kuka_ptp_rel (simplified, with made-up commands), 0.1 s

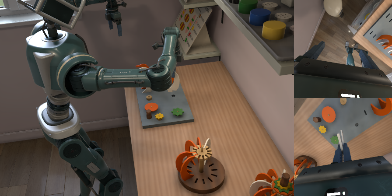R joints 94 45 -86 96 -87 96 -81, 486 -210 1072, 1 0 -100, 73 68 1, 5. L joints 107 64 -96 99 -81 98 -145, 453 344 1105, 0 0 -100, 0 -100 0, 110. Torso joints 452. Base. Camera -226 -1319 1902, 37 72 -59, 86 -50 -7

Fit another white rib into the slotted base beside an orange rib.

R: PTP_REL {A1 0.44, A2 4.38, A3 0.52, A4 2.38, A5 0.38, A6 1.00, A7 3.63}
R: GRIP(0.0)
